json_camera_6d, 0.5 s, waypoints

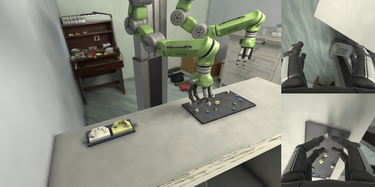R 283 33 760, 6 86 51, -58 -38 72, 17, tips 18 -17 146, 18 16 146, -18 17 147, -18 -16 146. L 688 -222 1039, 8 86 50, -66 42 -62, 126, tips 18 74 147, 18 -74 147, -18 -74 147, -18 74 147. Base. Camera 504, -7 -86 -50
{"right": {"position": [0.283, 0.033, 0.760], "rotation": [-0.809, 0.339, -0.480, -0.584, -0.380, 0.717], "gripper": 0.017, "thumb": [0.018, -0.017, 0.146], "index": [0.018, 0.016, 0.146], "middle": [-0.018, 0.017, 0.147], "ring": [-0.018, -0.016, 0.146]}, "left": {"position": [0.688, -0.222, 1.039], "rotation": [0.746, 0.287, -0.601, -0.662, 0.422, -0.620], "gripper": 0.126, "thumb": [0.018, 0.074, 0.147], "index": [0.018, -0.074, 0.147], "middle": [-0.018, -0.074, 0.147], "ring": [-0.018, 0.074, 0.147]}, "base": [0.000, 0.000, 0.000]}

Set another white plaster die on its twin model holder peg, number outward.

{"right": {"position": [0.294, 0.043, 0.769], "rotation": [-0.774, 0.366, -0.516, -0.629, -0.353, 0.693], "gripper": 0.017, "thumb": [0.018, -0.017, 0.146], "index": [0.018, 0.016, 0.146], "middle": [-0.018, 0.017, 0.147], "ring": [-0.018, -0.016, 0.146]}, "left": {"position": [0.688, -0.223, 1.039], "rotation": [0.746, 0.287, -0.601, -0.662, 0.422, -0.620], "gripper": 0.126, "thumb": [0.018, 0.074, 0.147], "index": [0.018, -0.074, 0.147], "middle": [-0.018, -0.074, 0.147], "ring": [-0.018, 0.074, 0.147]}, "base": [0.000, 0.000, 0.000]}
